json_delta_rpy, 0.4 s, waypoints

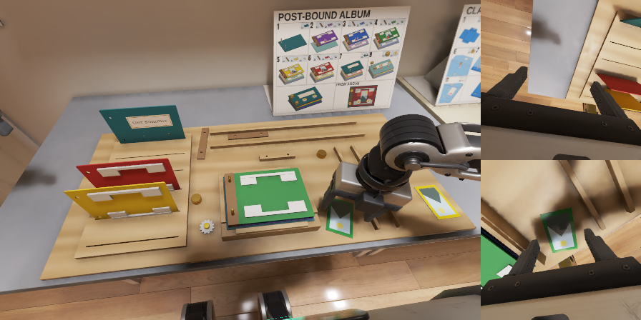R 276 -260 51, 0 -1 -100, -44 -90 1, 78. L 434 435 215, 0 0 -100, -1 -100 0, 110. Base. Head -7 52. Camera 115 -9 465, 61 -8 -79, -12 -99 0

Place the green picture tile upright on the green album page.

{"right": {"position": {"x": -1.4, "y": 0.9, "z": -25.8}, "rotation": {"roll": 0.0, "pitch": -0.1, "yaw": 0.0}}, "left": {"position": {"x": -0.2, "y": 0.0, "z": 0.2}}, "base": {"forward": 0.1, "left": 0.0, "turn_left": 0.0}}
